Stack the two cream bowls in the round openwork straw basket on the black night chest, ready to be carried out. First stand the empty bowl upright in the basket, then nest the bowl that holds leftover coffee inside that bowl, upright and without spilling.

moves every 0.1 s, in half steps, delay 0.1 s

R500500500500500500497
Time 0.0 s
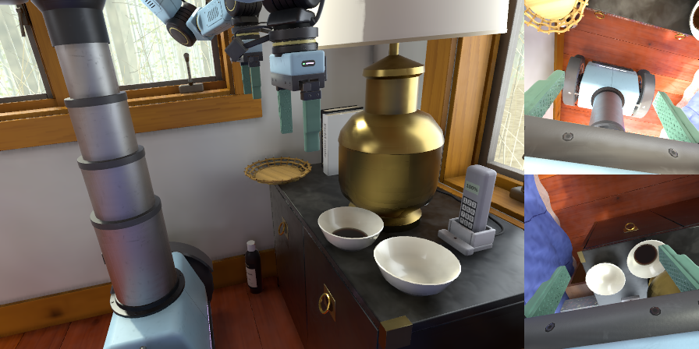C521 R510535370499600500479500598110e463468314 L491527455499600500522500402110e445476514

R504494499500498500500 L498506498
R513484499500496500490 L495516495
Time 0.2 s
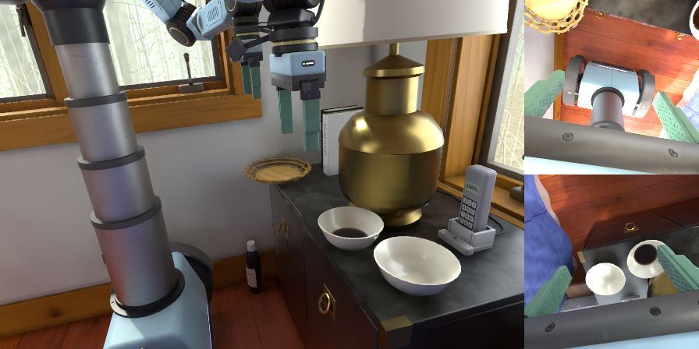C521 R510535370499600500478500598107e464467314 L491527455499600500522500402110e445476513

R523472497497490497500 L488536489
R531464497493480494488 L483556482
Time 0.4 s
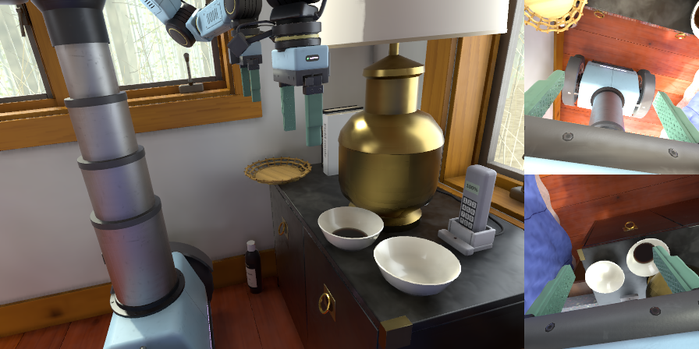C521 R512532370500600499475501597097e465467314 L490530454499600500522500402110e444478512

R533462497493470492500 L479572475
R531464497492466490488 L475584472
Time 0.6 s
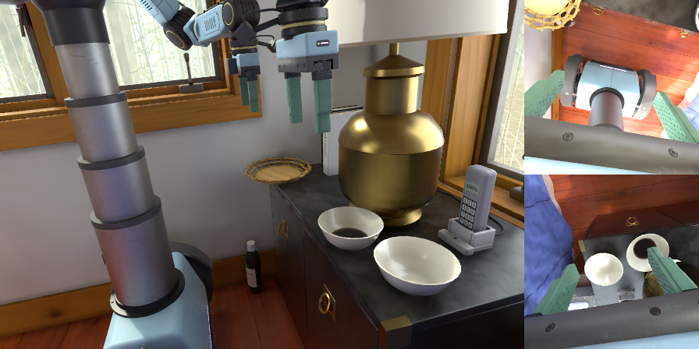C521 R516528370503600497465504593085e468465314 L487538451499600500522500402110e442480510

R528468496492466490500 L471590471
R525472497491464492489 L471590471
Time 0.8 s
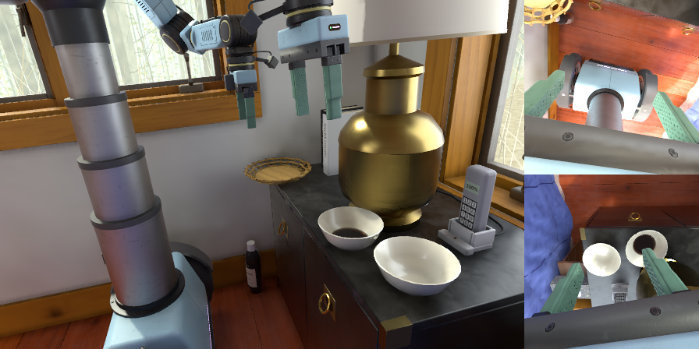C521 R519524369507600495453508588073e469463314 L484548448499600500522500402110e439483507

R523474497491464492500 L475584472
R523474497492464490488 L477576475
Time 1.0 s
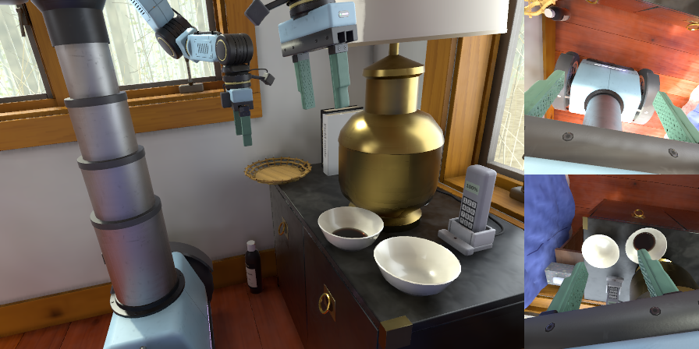C521 R522521369511599493442512580062e471461314 L481557445499600500522500402110e437486503

R523474497492466490500 L480560479e493510476
R523476499490466492490 L488538487e497506485
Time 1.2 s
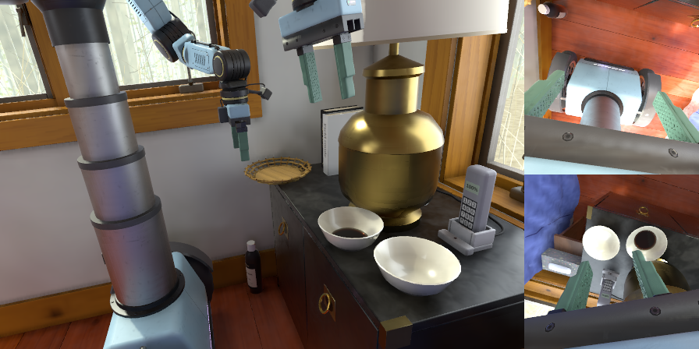C521 R524518369516598491432517572050e472460313 L479564443499600500522500402110e436487499

R523476499490464492500 L495518495e498504491
R523476499492464490500 L498508500
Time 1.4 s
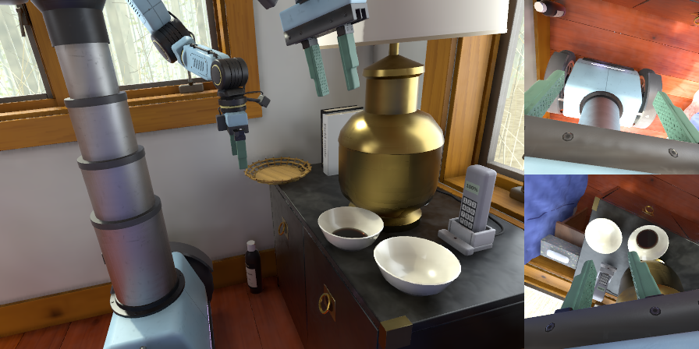C521 R527516369520597490424522561040e473458313 L478566442499600500522500402110e436488498

R523474499492466490500
R525472499492466490500
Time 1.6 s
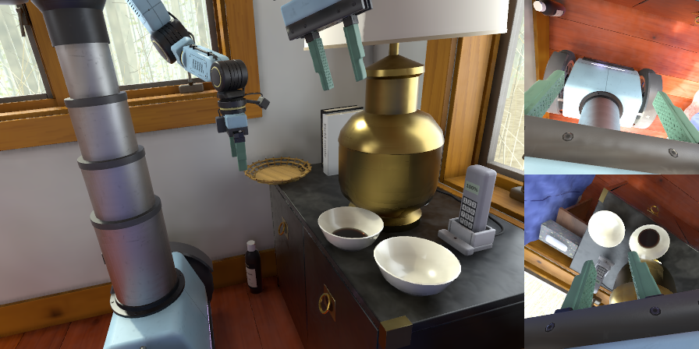C521 R529513368525596490418527550040e474456312 L478567442499600500522500402110e436488498

R527470500491464492500
R529468498491466492500 L500500500
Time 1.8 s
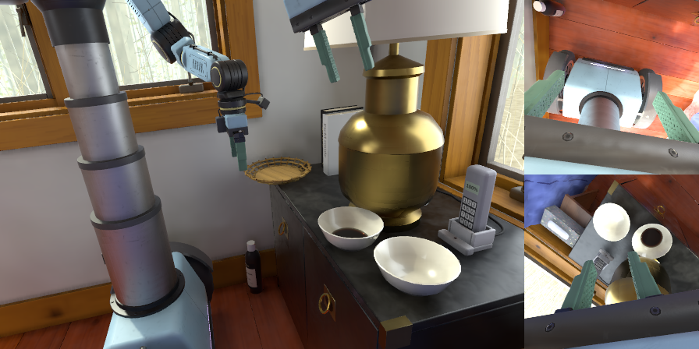C521 R532510368529595491413531538040e474454311 L478567442499600500522500402110e436488498

R531466498493470492500
R531464498493474492500
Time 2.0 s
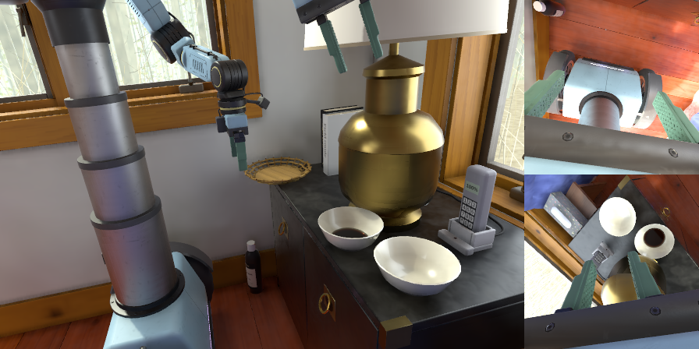C521 R535506368533594492410534527040e475452311 L478567442499600500522500402110e436488498

R529468500495480495500
R522474501498490498500
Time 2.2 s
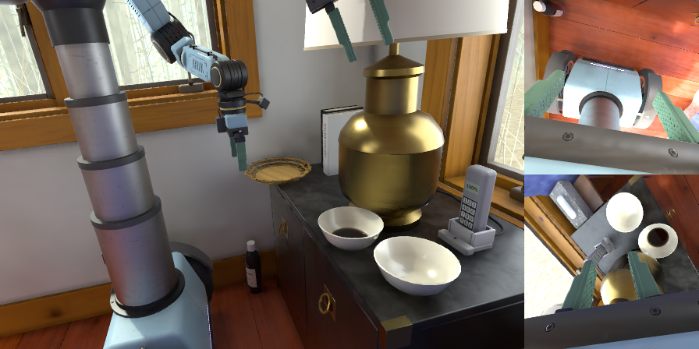C521 R538503368536593493409536518040e476451310 L478567442499600500522500402110e436488498

R512484501
hold
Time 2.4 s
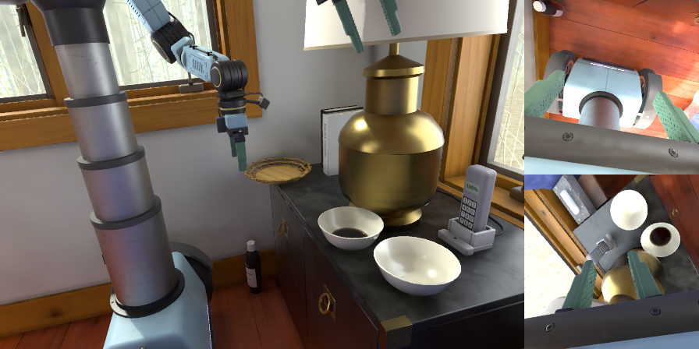C521 R540501368536593493409537517040e477450311 L478567442499600500522500402110e436488498

R500500500
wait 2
R500502500
R500508500e500504500 L500506500e500506500
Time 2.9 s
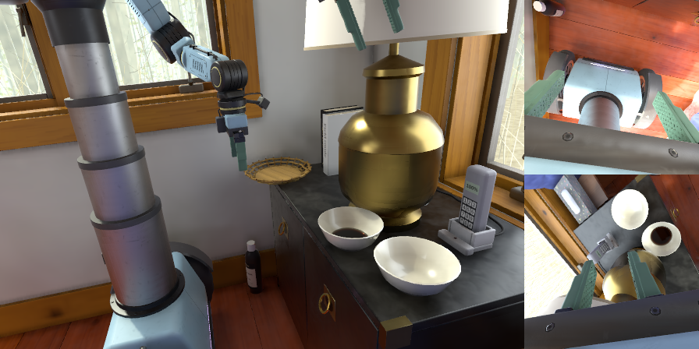C521 R540501368536593493409537518040e477450311 L478567442499600500522500402110e436488498

R500516500e500514500 L500516500e500516500
R500522500e500524500 L500524500e500524500
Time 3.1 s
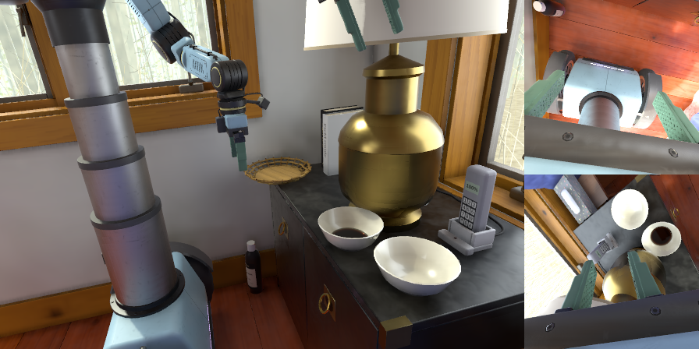C521 R540502368536593493409537517040e477451311 L478568442499600500522500402110e436489498

R500530500e500530500 L500530500e500532502
R500536500e500536500 L500536500e500538502
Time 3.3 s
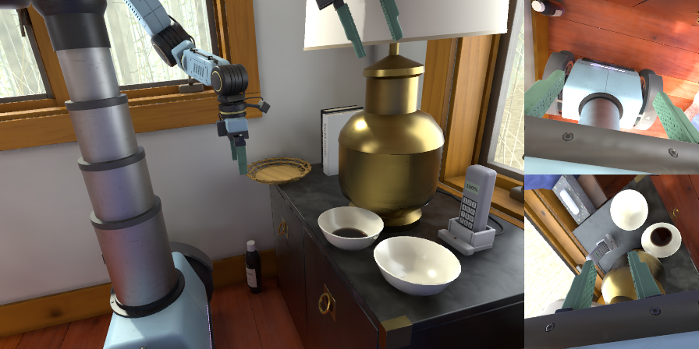C521 R540505368536593493409537518040e477455311 L478571442499600500522500402110e436492498

R500542500e500542500 L500542500e500542500
R500548500e500544500 L500548500e500542498
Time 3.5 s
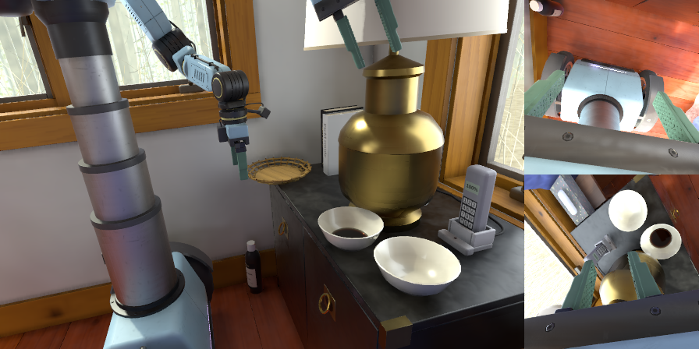C521 R540509368536593493409537518040e477459311 L478575442499600500522500402110e436497498

R500554500e498546502 L500552500e499544496
R500546500e500544500 L500546500e500542498
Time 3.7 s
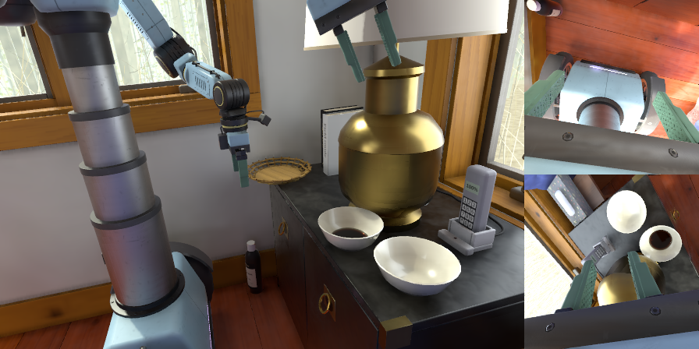C521 R540515368536593493409537518040e477464311 L478581442499600500522500402110e436502498

R500542500e500542500 L500542498e500542500
R500542500e500542500 L500542500e500542500
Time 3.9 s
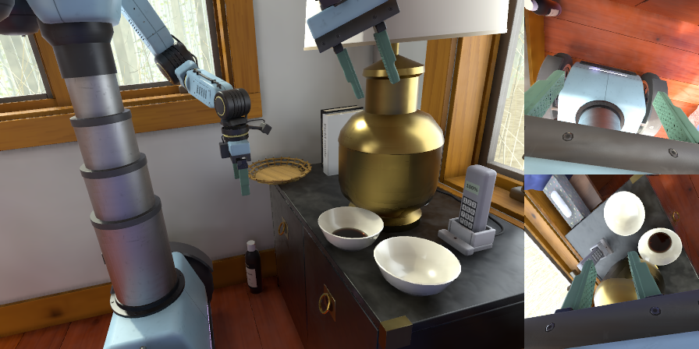C521 R540520368536593493409537518040e477469311 L478585442499600500522500402110e436506498

R500544500e500542500 L500542500e500542500
R500542500e500542500 L500542500e500542500
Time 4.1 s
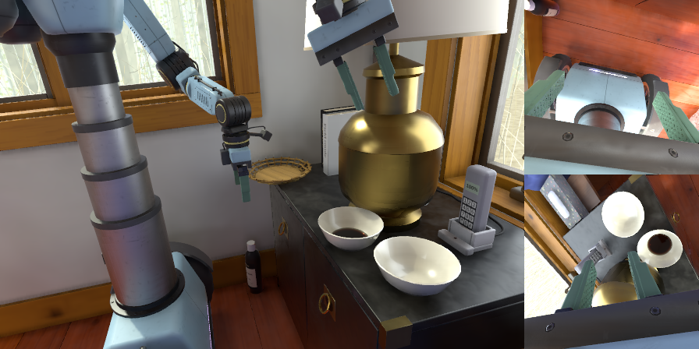C521 R540524368536593493409537518040e477473311 L478590442499600500522500402110e436511498

R500540500e500542500 L500540500e500542500
R500540500e500542500 L500542500e500542500
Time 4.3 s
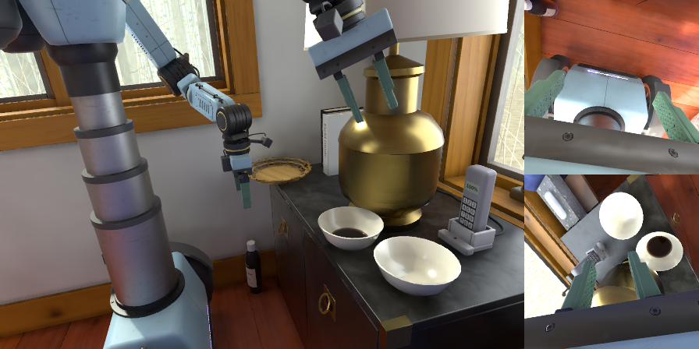C521 R540529368536593493409537518040e477478311 L478595442499600500522500402110e436515498

R500540500e500540500 L500540500e500542500
R500542500e500542500 L500542500e500542500
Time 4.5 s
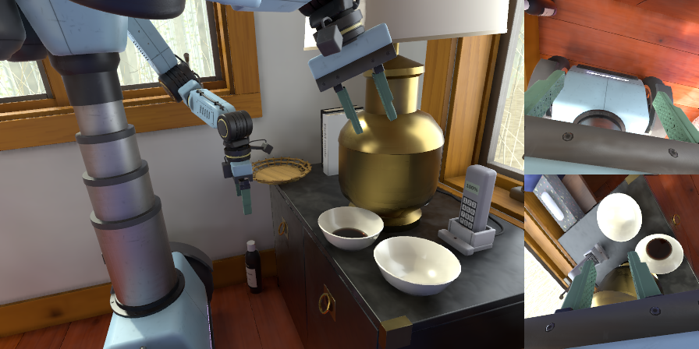C521 R540533368536593493409537518040e477482311 L478599442499600500522500402110e436520498

R500542500e500542500 L500540500e500542500
R500540500e500542500 L500540500e500542500
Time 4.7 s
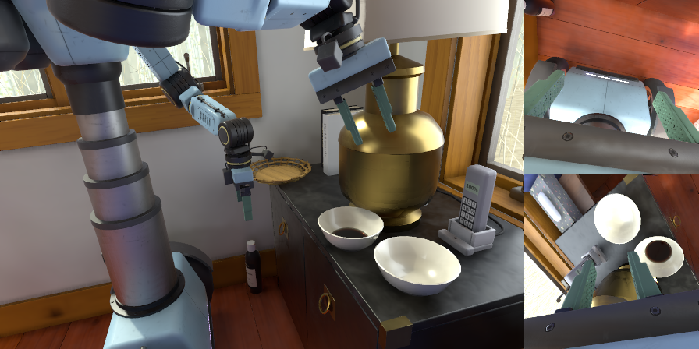C521 R540538368536593493409537518040e477487311 L478604442499600500522500402110e436524498

R502542500e500542500 L500542500e500542500
R500542500e500542500 L500542500e500542500
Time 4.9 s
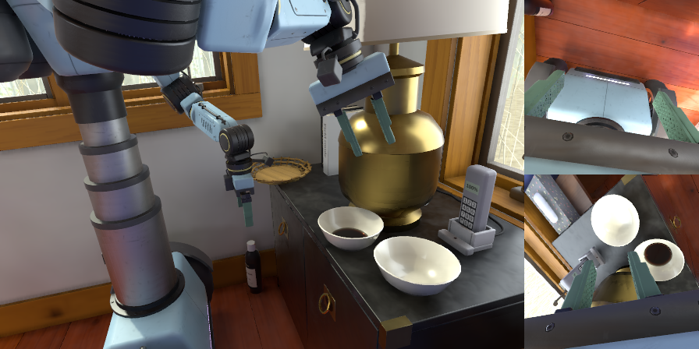C521 R540542368536593493409537518040e477491311 L478608442499600500522500402110e436529498

R500540500e500540500 L500540500e500542500
R500538500e500540500 L500538500e500540500
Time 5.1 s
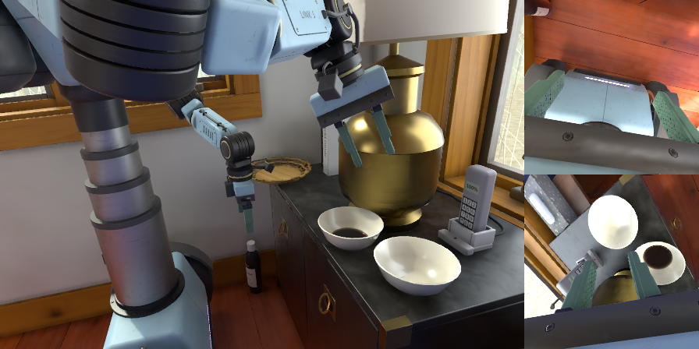C521 R540547368536593493409537518040e477496311 L478613442499600500522500402110e436533498

R500538500e500538500 L500540500e500540500
R500542500e500540500 L500542500e500540500
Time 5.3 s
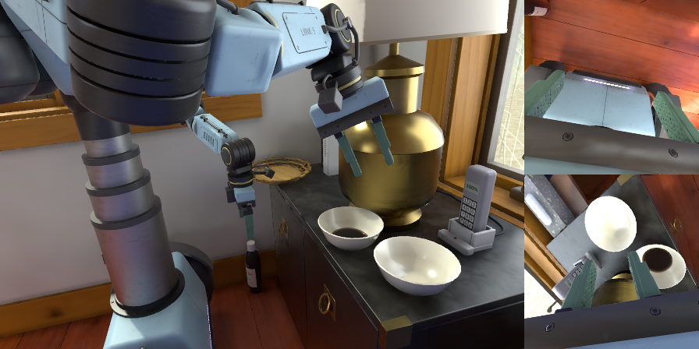C521 R540551368536593493409537518040e477500311 L478617442499600500522500402110e436538498

R500542500e500540500 L500540500e502540500
R500542500e500542500 L500542500e500540500
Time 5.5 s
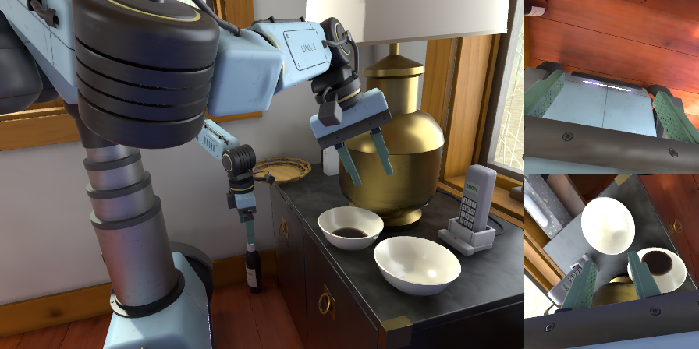C521 R540556368536593493409537518040e477505311 L478622442499600500522500402110e436542498

R500538500e500540500 L500540500e500540500
R500540500e500540500 L500540500e500540500
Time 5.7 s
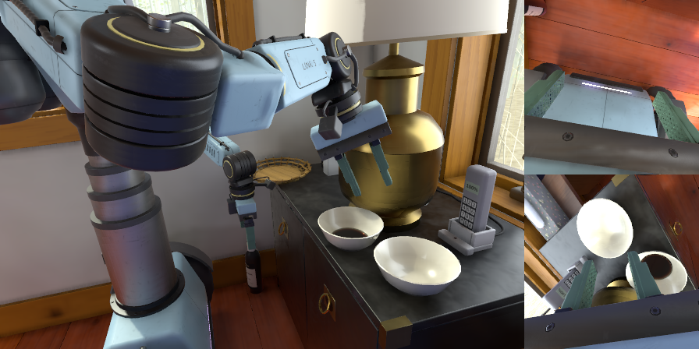C521 R540560368536593493409537518040e477509311 L478626442499600500522500402110e436546498

R500540500e500540500 L500540500e500540500
R500540500e500540500 L500540500e500540500
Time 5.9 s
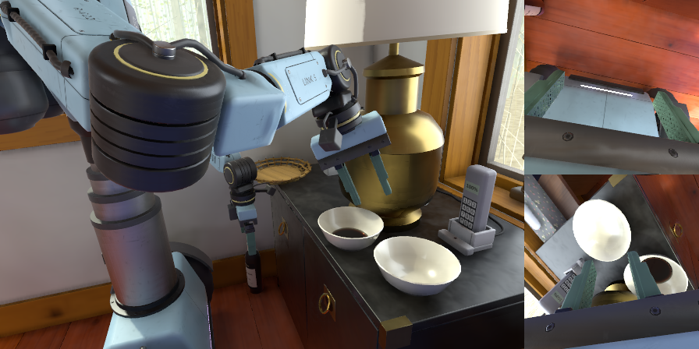C521 R540564368536593493409537518040e477513311 L478630442499600500522500402110e436551498

R500538500e500540500 L500538500e500540500
R500540500e500540500 L500538500e500540500
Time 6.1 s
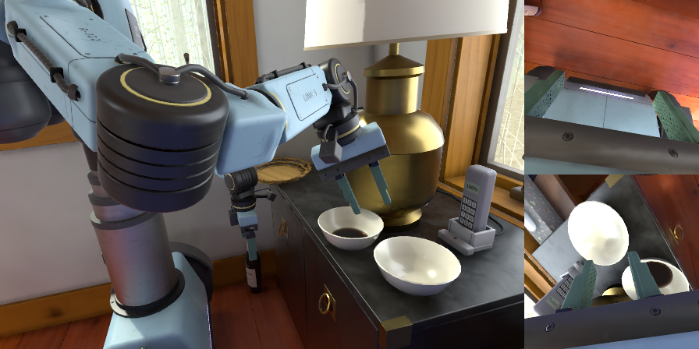C521 R540569368536593493409537518040e477518311 L478635442499600500522500402110e436555498

R500540500e500540500 L500540500e500540500
R500540500e500540500 L500540500e500540500
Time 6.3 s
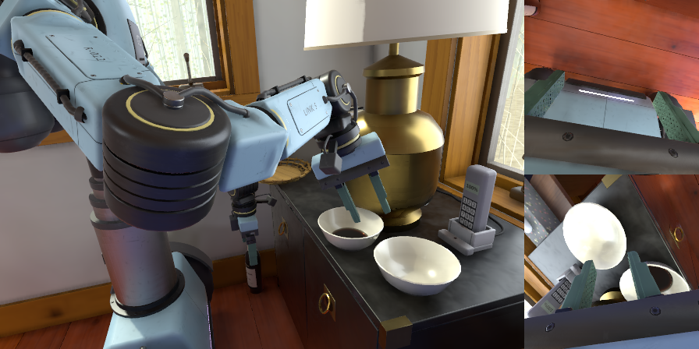C521 R540573368536593493409537518040e477522311 L478639442499600500522500402110e436559498

R500540500e500540500 L500540500e500540500
R500540500e500540500 L500540500e500540500
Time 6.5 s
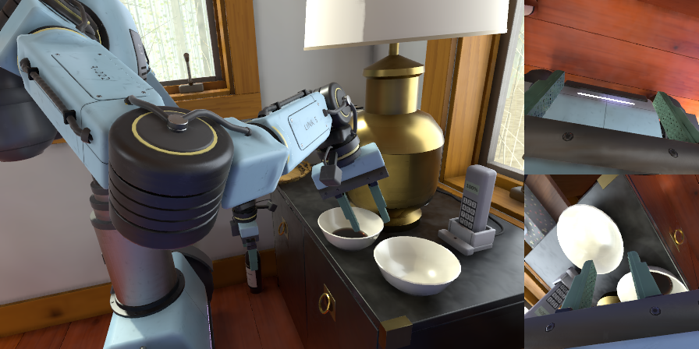C521 R540577368536593493409537518040e477526311 L478643442499600500522500402110e436564498

R500536500e500538500 L500536500e502540502
R500530500e502536498 L500530500e501540504
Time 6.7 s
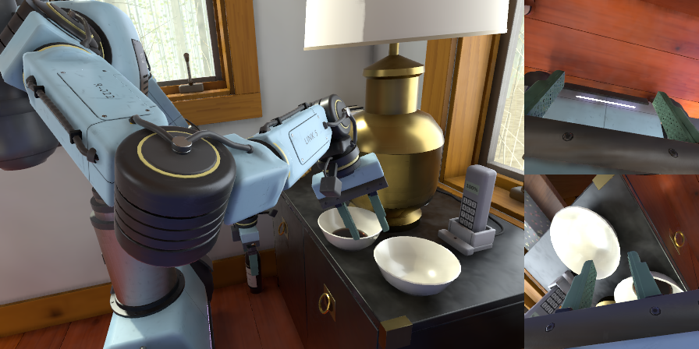C521 R540582368536593493409537518040e477531311 L478647442499600500522500402110e436568498

R500522500e502528498 L500522500e501532504
R500514500e500518500 L500514500e502518502
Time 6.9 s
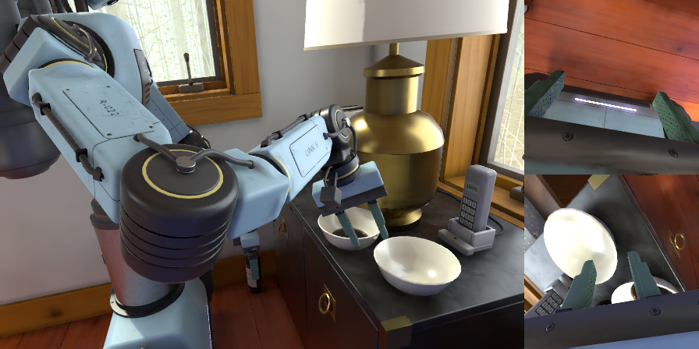C521 R540584368536593493409537518040e477534311 L478650442499600500522500402110e436572498

R500506500 Le500506500
hold
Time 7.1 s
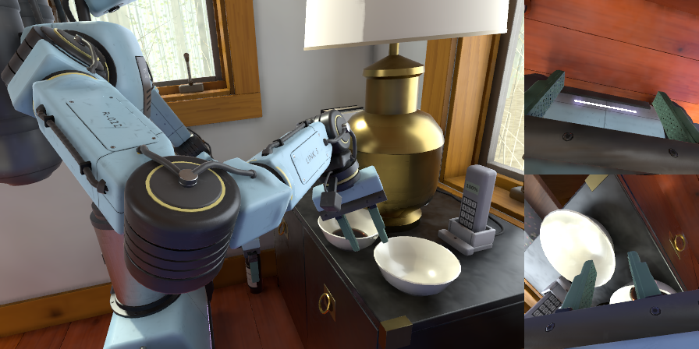C521 R540585368536593493409537518040e477535311 L478651442499600500522500402110e436573498

L500502500
hold
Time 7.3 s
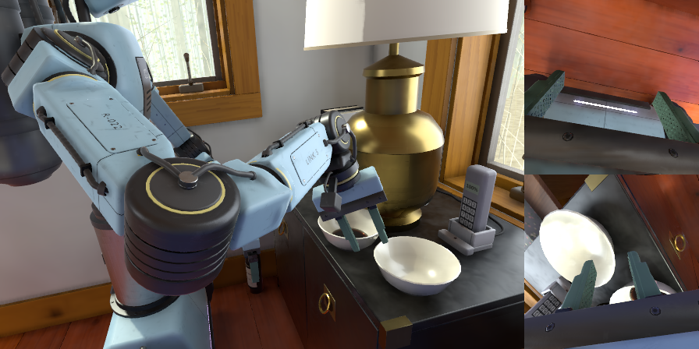C521 R540586368536593493409537518040e477535311 L478651442499600500522500402110e436573498

L500502500
hold
R504506501
R508512500498498500500
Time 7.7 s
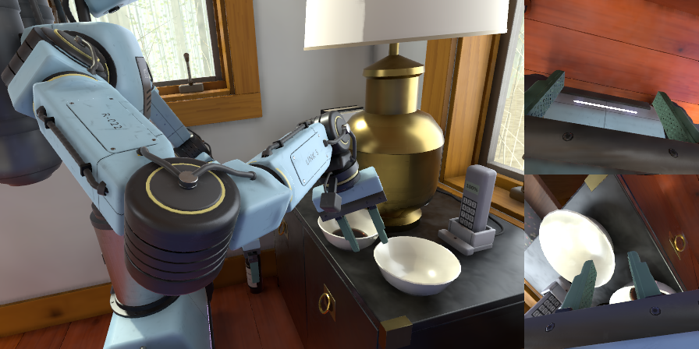C521 R540586368536593493409537518040e477535311 L478651442499600500522500402110e436573498

R513524499
R517532497500500498490
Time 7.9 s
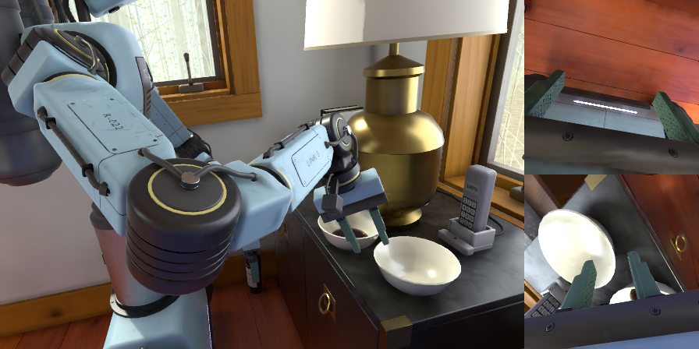C521 R541587368536593493409537516040e478536312 L478652442499600500522500402110e436573498

R517536497
R513532497500500500491
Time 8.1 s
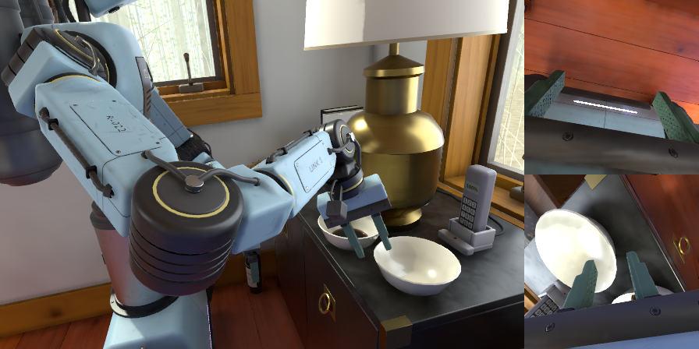C521 R543591368537593493409537517030e477537313 L478652442499600500522500402110e436573498

R511526498
R509520498500500500493
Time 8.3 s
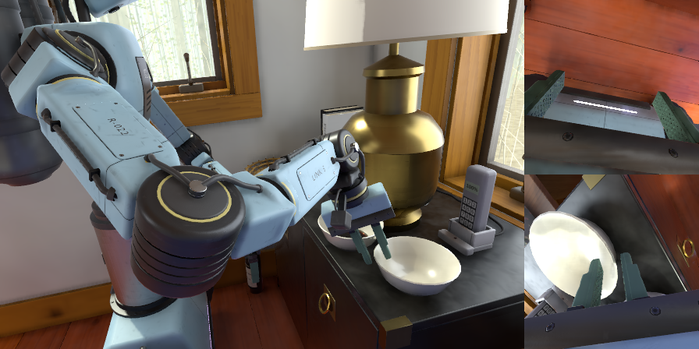C521 R544594367536593493409537517022e478538313 L478652442499600500522500402110e436573498

R506514499
R504508499
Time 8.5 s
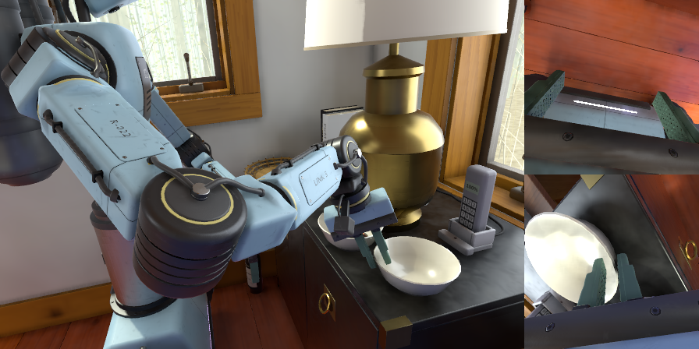C521 R545596367536593493409537517015e478539314 L478652442499600500522500402110e436573498

R502504500
R500502500
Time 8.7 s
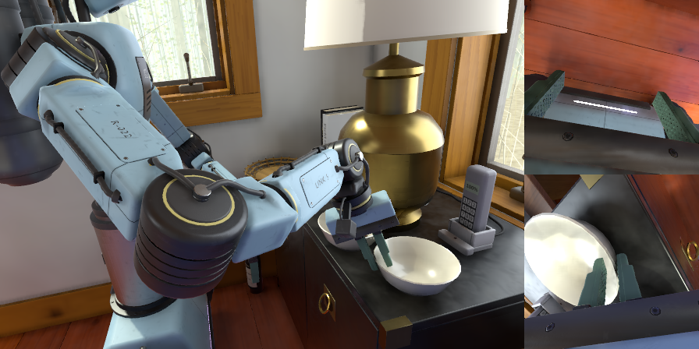C521 R546597367537593493409537517015e478539314 L478652442499600500522500402110e436573498

hold
R500500500500500500485
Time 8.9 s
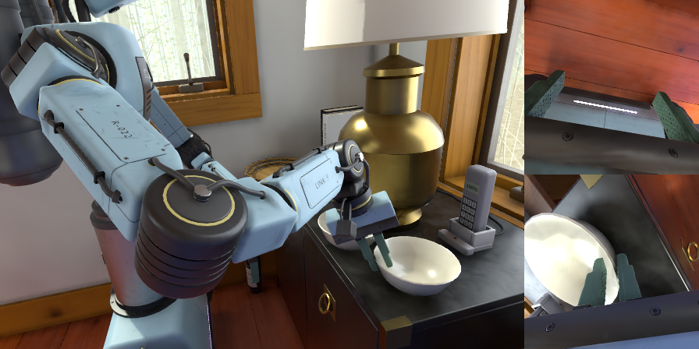C521 R546597367537593493409537517015e478539314 L478652442499600500522500402110e436573498

hold
hold
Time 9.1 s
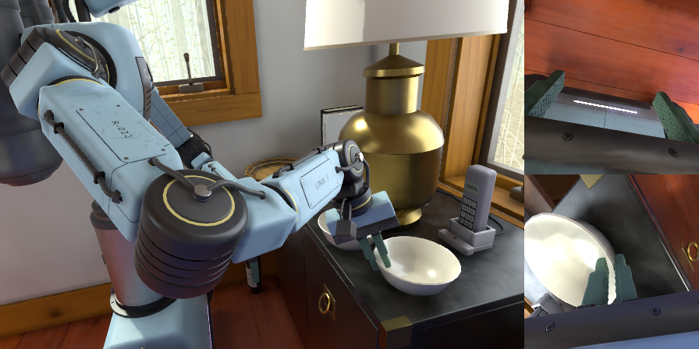C521 R546597367536593493409537517003e478539314 L478652442499600500522500402110e436573498

R500500500
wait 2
R498490500
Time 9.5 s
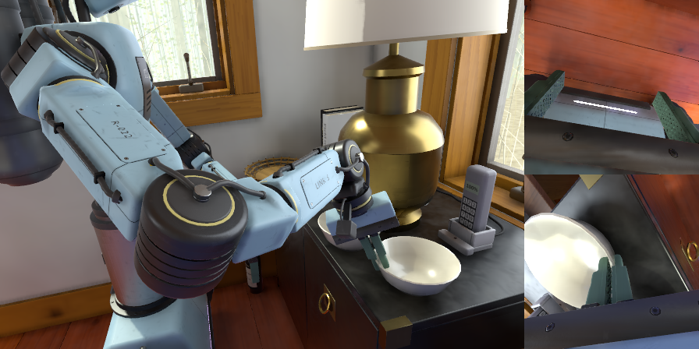C521 R546597367536593493409537517003e478539314 L478652442499600500522500402110e436573498

R496478501
R491458506500498498500
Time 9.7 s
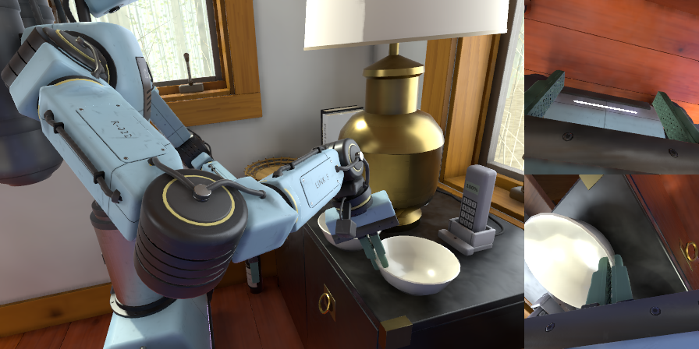C521 R545595367536593493408537517003e478538314 L478652442499600500522500402110e436573498

R481442512500496498500
R463428521500492498500
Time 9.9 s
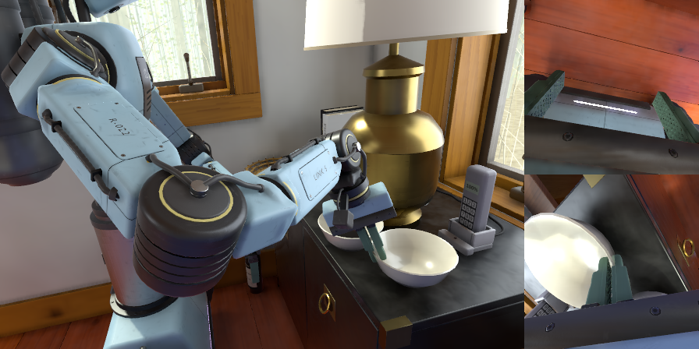C521 R543589368537593494408537516003e478536312 L478652442499600500522500402110e436573498

R444426531498486500500
R432432541498480500500
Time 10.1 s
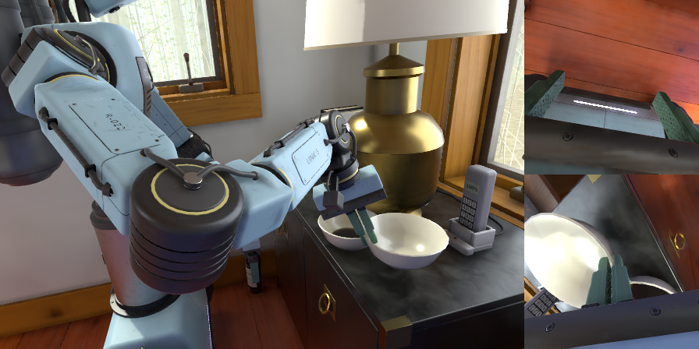C521 R537581372537593495408537511003e478534311 L478652442499600500522500402110e436573498

R424442549500476500500
R418458558500470500500
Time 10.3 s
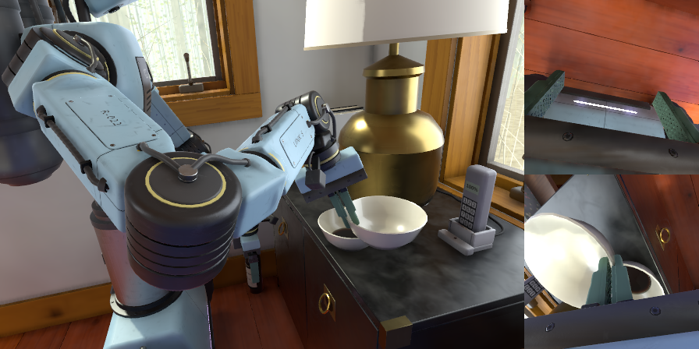C521 R529575377537593499407537503003e478533310 L478652442499600500522500402110e436573498

R418472566500466500500
R422486575500464500500
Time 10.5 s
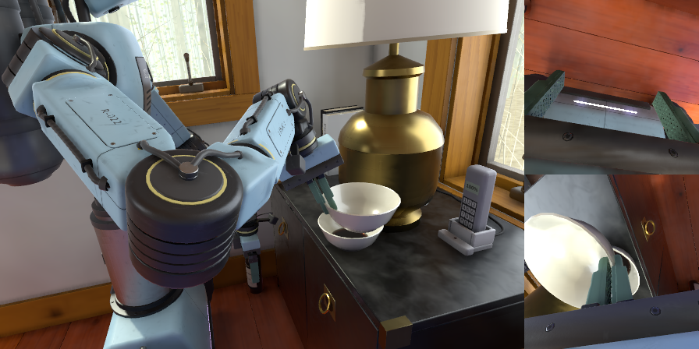C521 R521572384537593503408537491003e479533312 L478652442499600500522500402110e436573498

R430494579500462500500
R440500579500462500500
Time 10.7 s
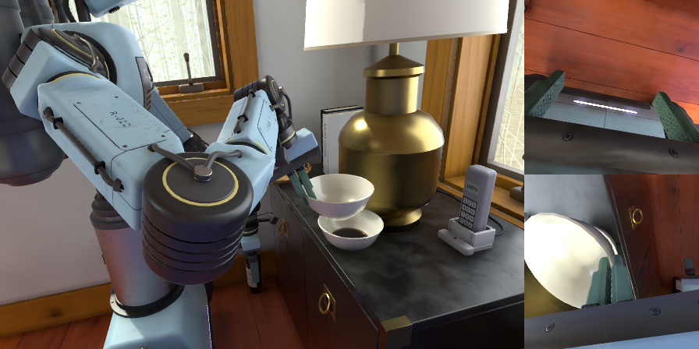C521 R513571392536593508410537478003e481536316 L478652442499600500522500402110e436573498

R452502580500462500500
R464504584500462500500
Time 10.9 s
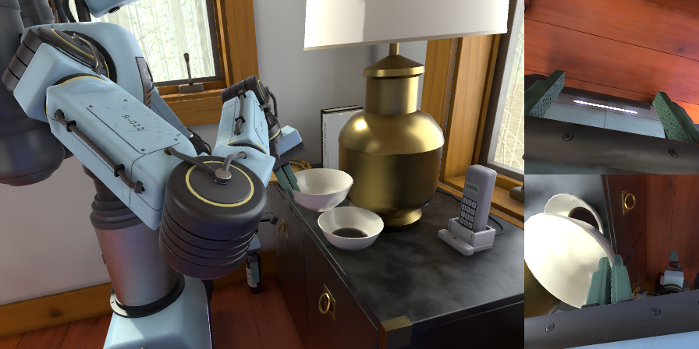C521 R508571401534593513414537466003e484539321 L478652442499600500522500402110e436573498

R473504586500462500500
R481504588500462500500
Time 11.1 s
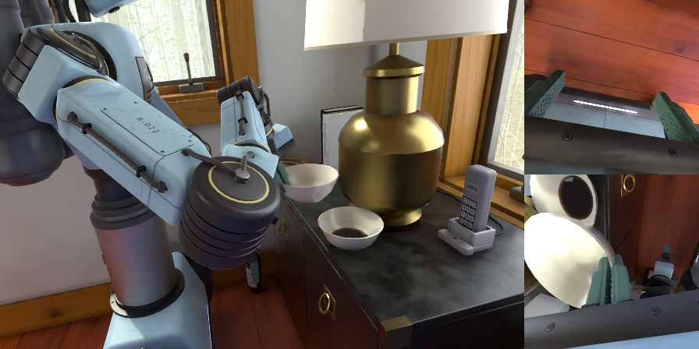C521 R505572410532593517419536454003e487541328 L478652442499600500522500402110e436573498

R489504592500464498500
R494506595502464498500
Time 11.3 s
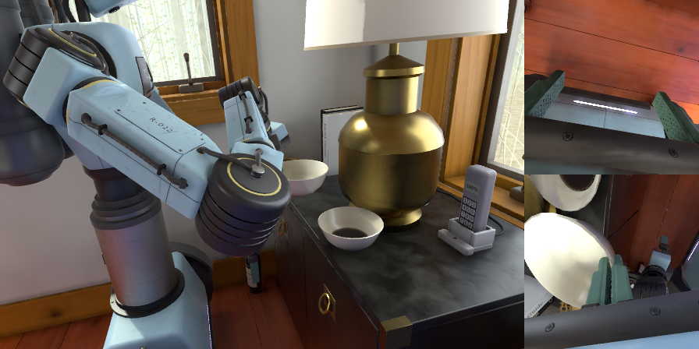C521 R503573420529593522426536443003e491542336 L478652442499600500522500402110e436573498

R499506600502462498500
R502506605500462500500
